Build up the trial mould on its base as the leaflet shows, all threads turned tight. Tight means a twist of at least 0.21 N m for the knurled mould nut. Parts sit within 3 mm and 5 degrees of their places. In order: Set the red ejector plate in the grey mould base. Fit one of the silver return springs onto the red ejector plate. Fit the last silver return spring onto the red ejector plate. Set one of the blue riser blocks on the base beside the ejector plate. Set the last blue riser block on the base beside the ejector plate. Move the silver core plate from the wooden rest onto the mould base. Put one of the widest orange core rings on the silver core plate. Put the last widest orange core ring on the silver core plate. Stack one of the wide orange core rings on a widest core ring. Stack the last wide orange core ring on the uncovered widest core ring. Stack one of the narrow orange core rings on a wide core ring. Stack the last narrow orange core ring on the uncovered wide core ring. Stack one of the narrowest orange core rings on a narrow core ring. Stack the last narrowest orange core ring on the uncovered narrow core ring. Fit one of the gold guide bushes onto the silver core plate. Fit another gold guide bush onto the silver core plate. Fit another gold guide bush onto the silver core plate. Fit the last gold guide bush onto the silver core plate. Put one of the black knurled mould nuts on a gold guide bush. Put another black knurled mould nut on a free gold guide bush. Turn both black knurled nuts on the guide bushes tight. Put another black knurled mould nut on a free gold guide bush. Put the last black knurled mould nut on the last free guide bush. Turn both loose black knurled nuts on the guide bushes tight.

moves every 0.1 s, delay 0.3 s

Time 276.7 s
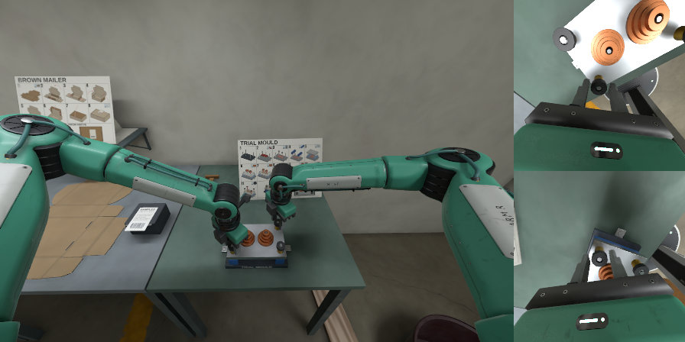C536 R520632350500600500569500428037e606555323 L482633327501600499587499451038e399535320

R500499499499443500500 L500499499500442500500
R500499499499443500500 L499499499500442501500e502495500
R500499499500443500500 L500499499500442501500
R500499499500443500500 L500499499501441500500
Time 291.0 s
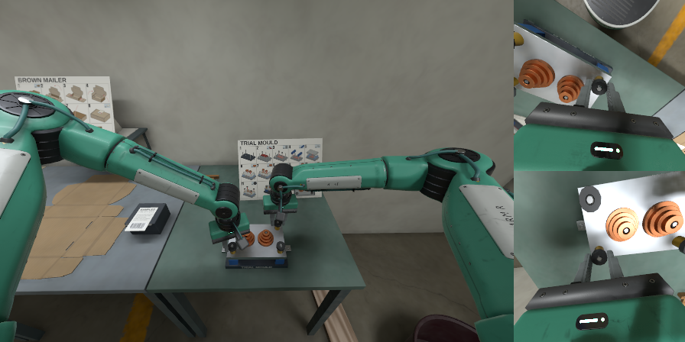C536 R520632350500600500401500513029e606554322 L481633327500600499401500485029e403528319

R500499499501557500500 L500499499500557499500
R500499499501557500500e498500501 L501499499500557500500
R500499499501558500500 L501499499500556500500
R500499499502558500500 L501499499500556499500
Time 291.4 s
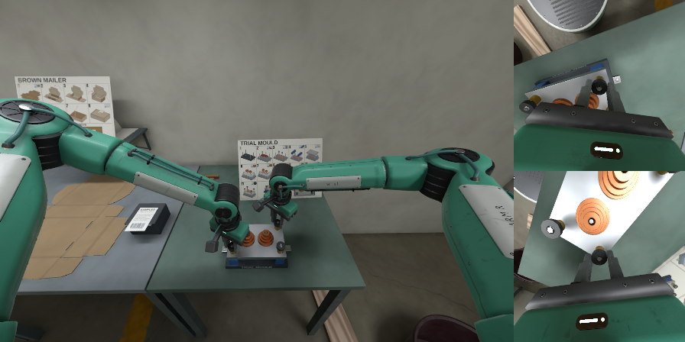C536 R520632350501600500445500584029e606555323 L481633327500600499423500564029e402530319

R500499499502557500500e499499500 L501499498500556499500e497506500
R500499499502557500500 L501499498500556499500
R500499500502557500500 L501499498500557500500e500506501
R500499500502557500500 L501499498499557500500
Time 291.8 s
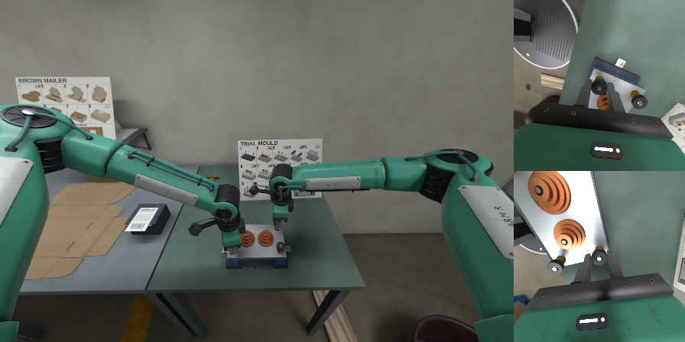C536 R520633349501600500528500596029e606555322 L481634327500600500497500600029e400533320

R500499500502557500500e498499501 L501499498499556500500e499504501
R500499500501557500500 L501499498499556499500
R500498500501557500500 L501499498499556499500e498503500
R500498500501558500500 L501499498500556500500
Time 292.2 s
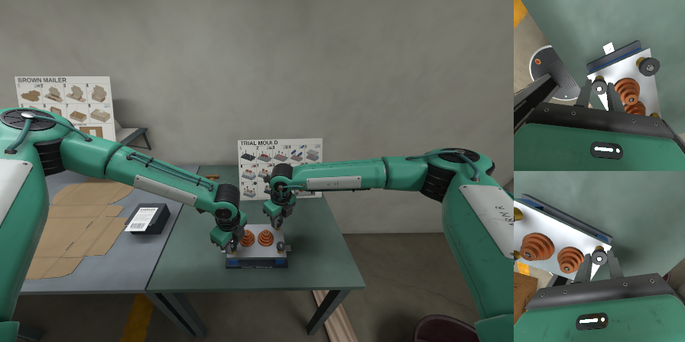C536 R520633349500600500591500542029e606555322 L481633327500600500572500569029e400534320

R501498500501558500500e497498501 L500499498500557500500
R501498500501557499500 L500499497500557499500
R501498500501557499500 L500499497499552500500e499503501
R501498500501557499500 L500499498499533500500
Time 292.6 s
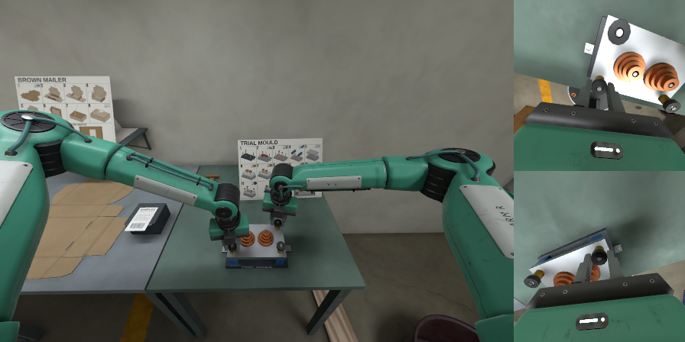C536 R520633349500600500591500459029e606554322 L481633327500600500600500492029e399535320

R501498500501554500510 L500499499500513500500
R501498500501534500508
hold
hold
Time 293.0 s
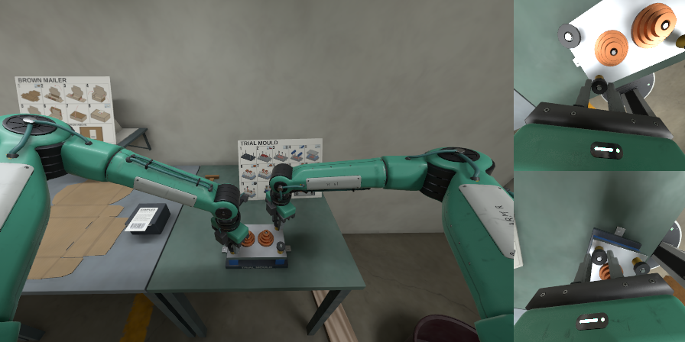C536 R520633349500600500530500405029e606555322 L481634327500600499578499437030e399536320

hold
hold
L501499499500500500510
L501499499500500500508
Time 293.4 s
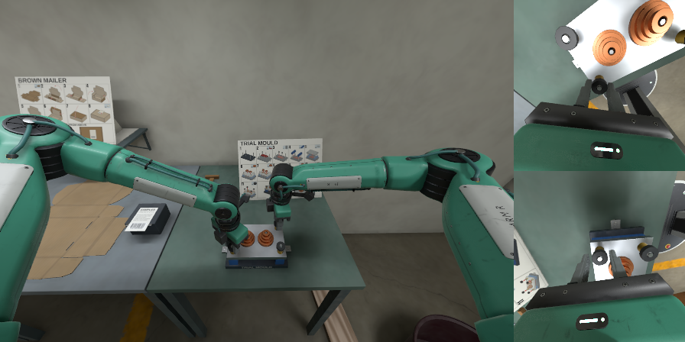C536 R520633350500600500510500401037e606555322 L481634327500600499577500436029e399536320

hold
hold
R500499499500488500500 L499496499
R500499499500465500500 L500490499
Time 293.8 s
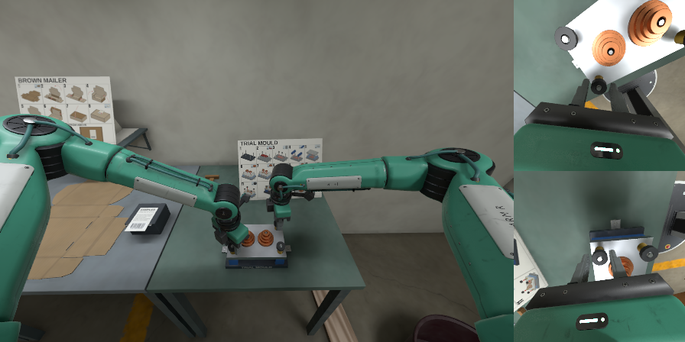C536 R520633350500600500511500401037e606555323 L482633327500600499577500436037e399536320

R500499498500449500500 L499479499
R500499498500444499500e498500501 L497467499500499500500
R500499499500443499500 L485464498500495500500
R499499499499443500500 L468470498501490500500e466484475
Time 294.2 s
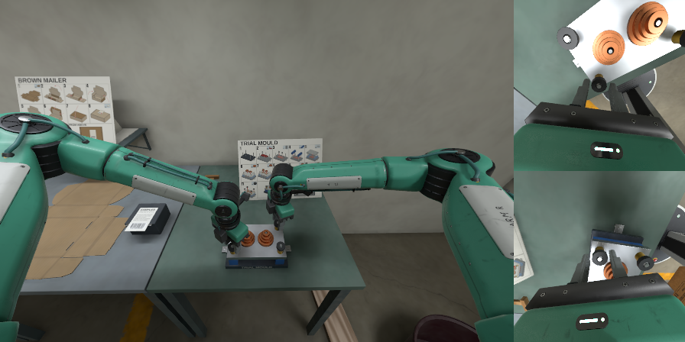C536 R520633350500600500552500415037e606555322 L481629327500600499577499436037e397534319

R499500499499443500500e499500500 L457483498501487500500e461492472
R499499499500443500500 L458497498500487500500e463501475
R500498499500442500500 L470507499500490500500
R501500500499443500500 L486512499500495501500
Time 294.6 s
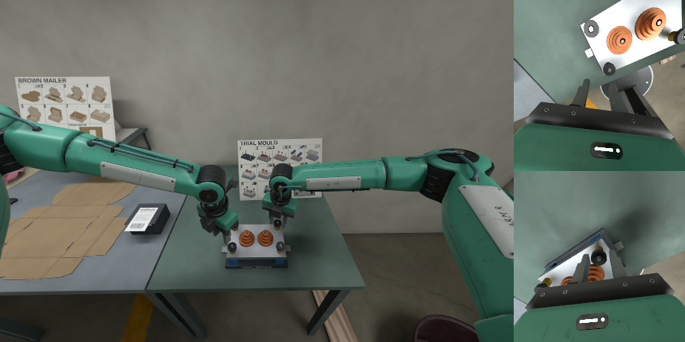C536 R520633350500600500599500483037e606555323 L470617327500600500584500446037e384527309

R502500500499443500500 L497510499
R501499499500443500500e497498501 L500505499
R500499498500443500500 L500501499500500500500
R500498498500443500500
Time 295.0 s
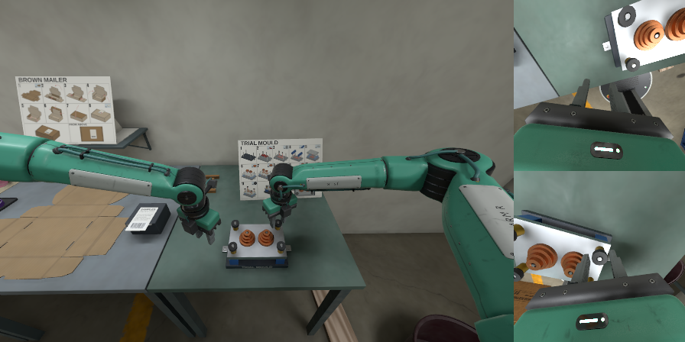C536 R520633350500600500577500564037e606555323 L462621326500600500589500455037e378530305

R501499499499443500500
R501499500499443499500 L501499499
R500500500500443500500e498500501
R499499499500443500500
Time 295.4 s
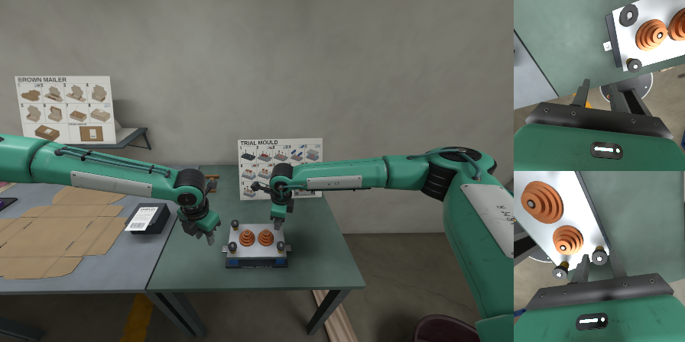C536 R520632350500600500502500600037e606554323 L461621326500600500589500455037e378530305

R500499498499442500500
R500499498499442499500
R501499500499443500500e500499500
R500499499499443500500
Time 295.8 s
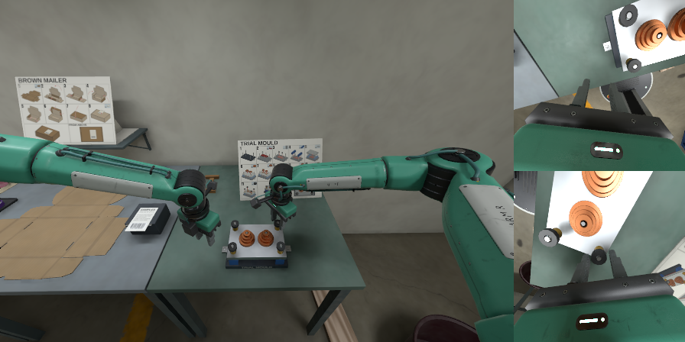C536 R520633350500600500426500567037e606555323 L461622326500600500589500455037e378530306

R500499499500456500500
R500499499500478500500
hold
hold
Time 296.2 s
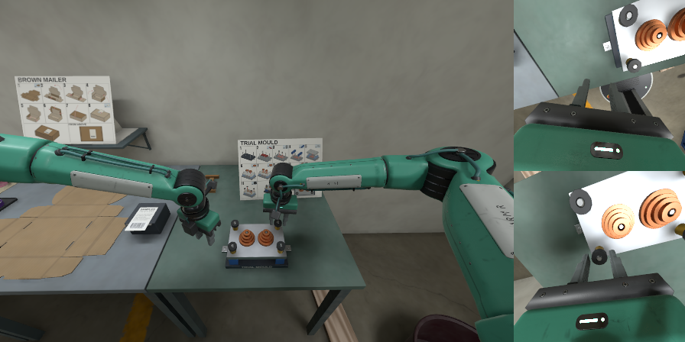C536 R520632350500600500400500495037e606554323 L461621326500600500589500455037e378530305

hold
R500499499500500500463
hold
hold
hold
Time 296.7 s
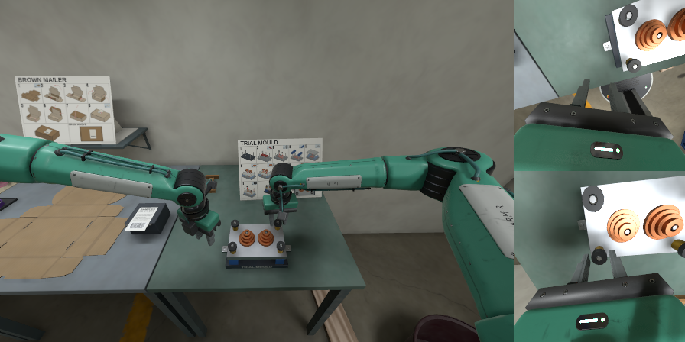C536 R520632350500600500401500490034e606554323 L461621326500600500589500455037e378530305

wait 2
R501499499501524500500
R501499499501548500500e500498500
R500499499501556500500
R500499499501556500500
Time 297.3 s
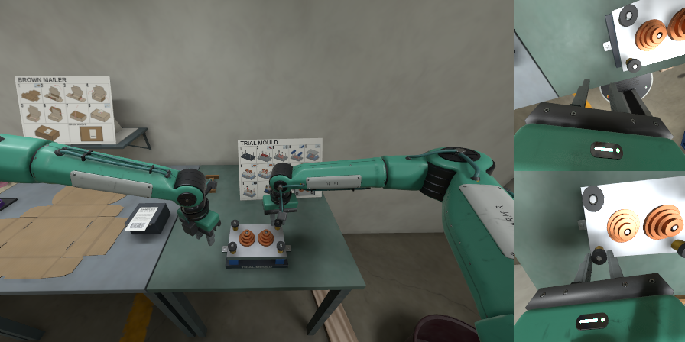C536 R520632350500600500400500503028e606554323 L461621326500600500589500455037e378530305

R500499499501557500500
R500499499501557501500
R500499499501557501500e500498500
R500499499501557500500
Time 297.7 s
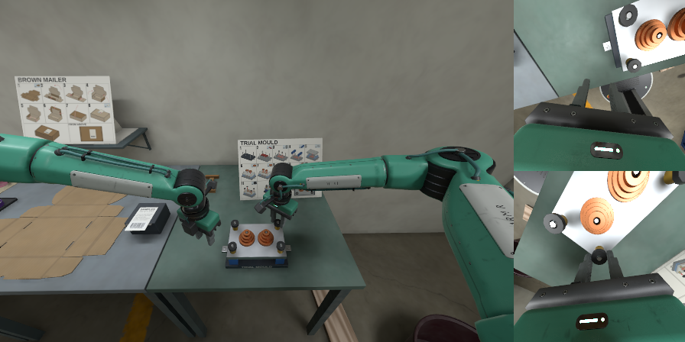C536 R520632350501600500436500577028e606554323 L461621326500600500589500455037e378530305

R500499499501557500500
R500499499501556500500
R500499499502556500500
R500499500502557500500e500499500
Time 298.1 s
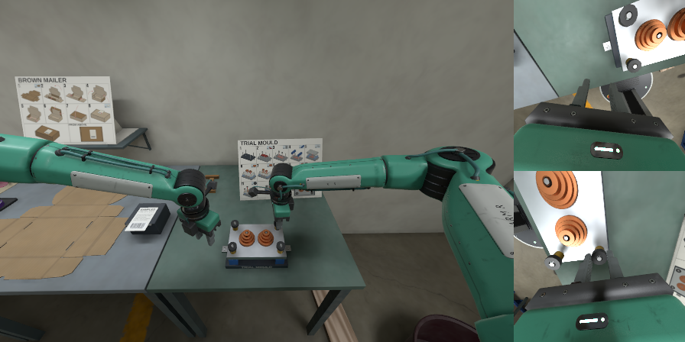C536 R520632350501600500516500599028e606554323 L461621326500600500589500455037e378530305

R500499500502557500500
R500499500502557500500
R500499500501557500500
R500499500501557500500e498499501
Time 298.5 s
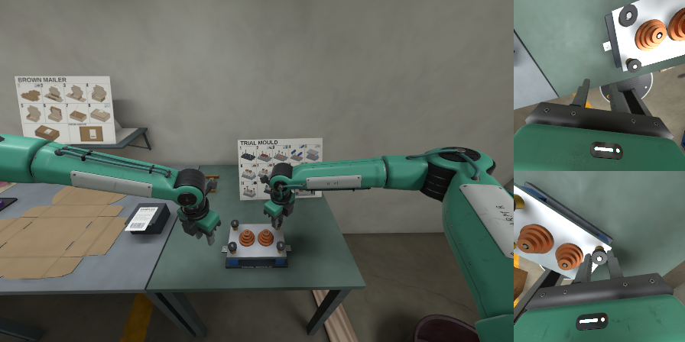C536 R520632350500600500584500554028e606554323 L461621326500600500589500455037e378530305

R500499500501557500500
R501499500501557500500
R501499500501557500500
R501499500501553499500e498499501
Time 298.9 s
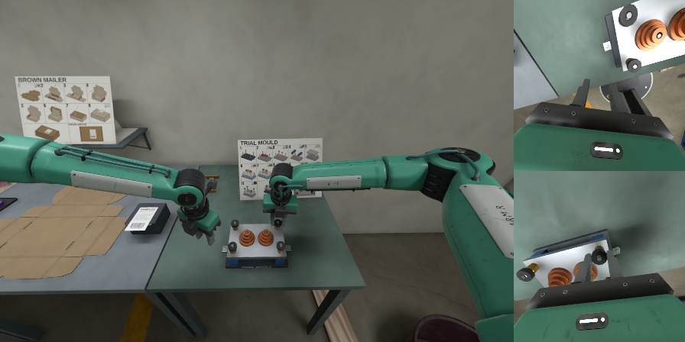C536 R520633350500600500596500472028e606555323 L461621326500600500589500455037e378530306

R501499499501533499500
R500499499500513500500
R500499499500503500500
hold
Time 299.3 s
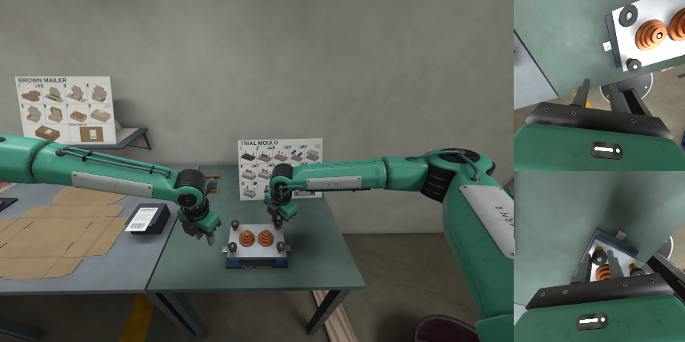C536 R520633350500600501556500417030e606555323 L461622326500600500589500455037e378530306

R500499499500500500510
R500499499500500500508
hold
hold
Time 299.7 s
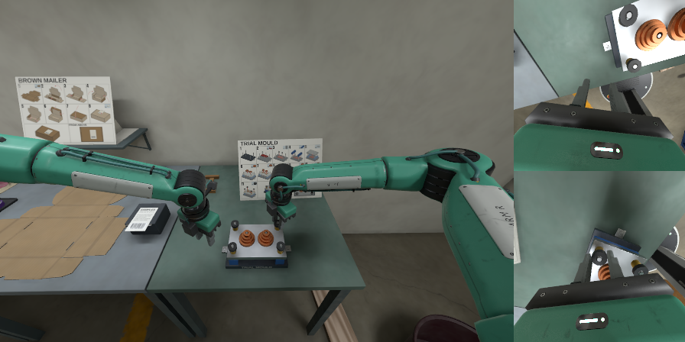C536 R520633350500600500554500416039e606555323 L461622326500600500589500455037e378530306

R500498499 L500498499
R500492499 L495496499500499500500
R501484498 L489494498500497500500
R505472495 L479489496500496500500
R512463490500501500500 L473486495500495500500
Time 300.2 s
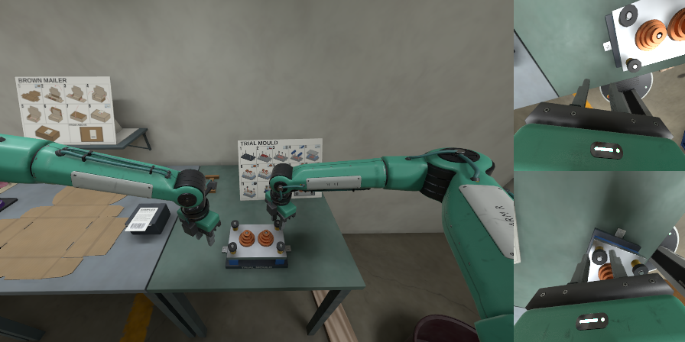C536 R520632350500600500554500416037e606554322 L461621326500600500589500455037e377530305

R525466480 L477487495500495500500e481497479
R538475471500501500500 L485491496500496500500
R547486467500502500500e543491469 L494495498
R548494466 L499498499500500501500
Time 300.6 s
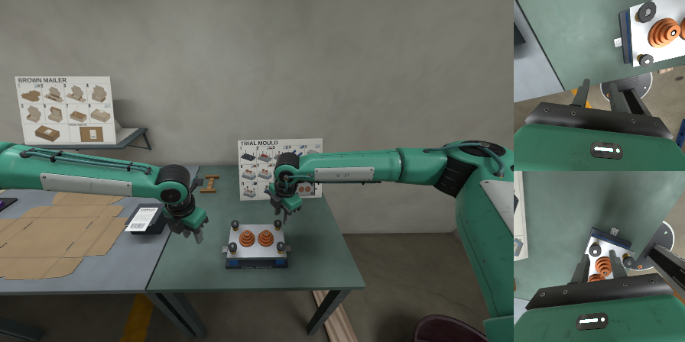C536 R526618345500600501553500415037e614548318 L451616325501600500592499462037e369529296

R544498468499501500500
R539499471499501500500
R528499478
R516499486
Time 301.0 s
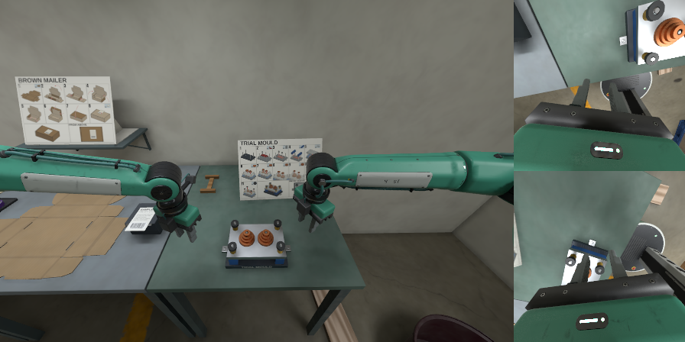C536 R545614332500600501551501414037e632545303 L449615325500600500593500463037e366529294

R507500494
hold
hold
hold
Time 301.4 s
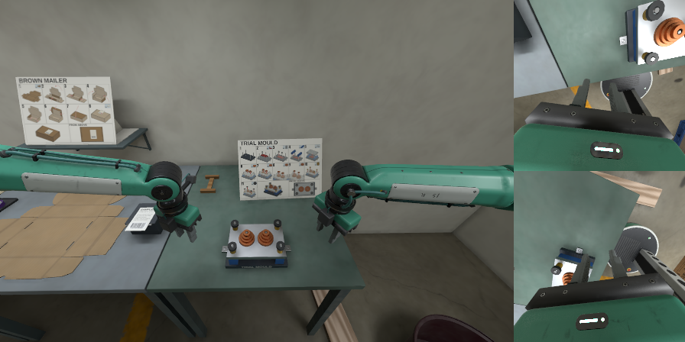C536 R553614326500600501551501414037e640547295 L449615325500600500593500463037e366529294

hold
hold
R500499499
hold
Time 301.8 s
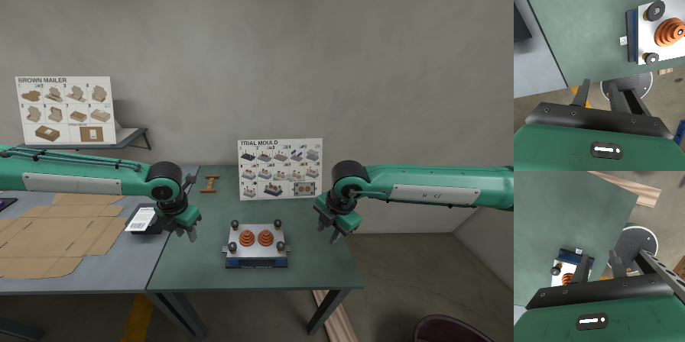C536 R553614325500600500551500414037e640547295 L449615325500600500593500463037e366529294

hold
hold
hold
hold
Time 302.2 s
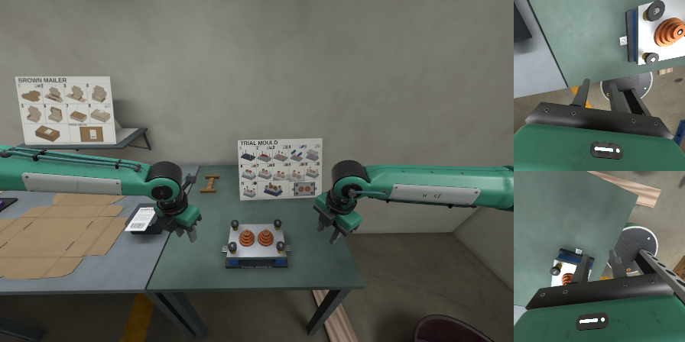C536 R553614325500600500551500414037e640547295 L449615325500600500593500463037e366529294

hold
hold
hold
hold
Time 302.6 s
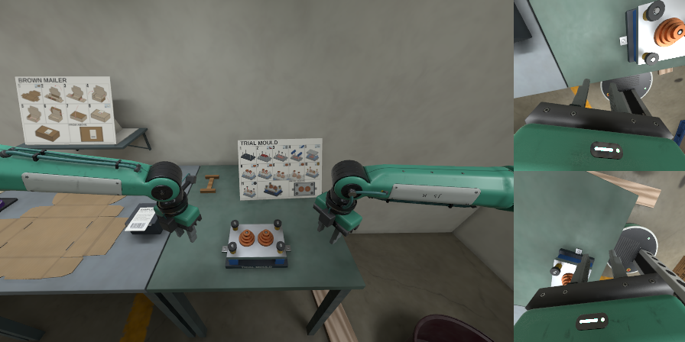C536 R553614325500600500551500414037e640547295 L449615325500600500593500463037e366529294

done
